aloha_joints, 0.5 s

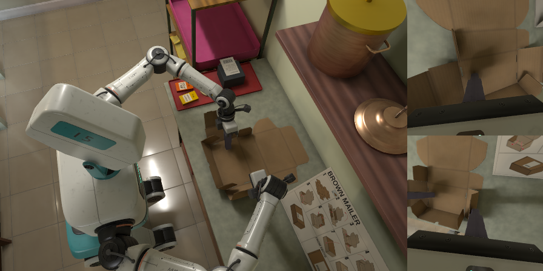R joints 108 37 -104 84 -66 79 -136, 519 -150 114, 0 23 -97, 0 -97 -23, 0. L joints 94 35 -102 85 -72 65 -135, 521 99 15, 1 -35 -94, 0 -94 35, 0. Torso joints 203. Base. Camera 229 -395 1215, 15 43 -89, 96 -29 2
[1.635, 0.608, -1.780, 1.487, -1.255, 1.137, -2.351, 0.00, 1.887, 0.640, -1.818, 1.472, -1.144, 1.383, -2.367, 0.00, 0.203, 0.000, 0.000, 0.000]

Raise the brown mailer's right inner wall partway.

[1.615, 0.595, -1.791, 1.474, -1.265, 1.124, -2.356, 0.00, 1.888, 0.210, -1.825, 1.111, -1.189, 1.523, -2.292, 0.00, 0.202, 0.000, 0.000, 0.000]
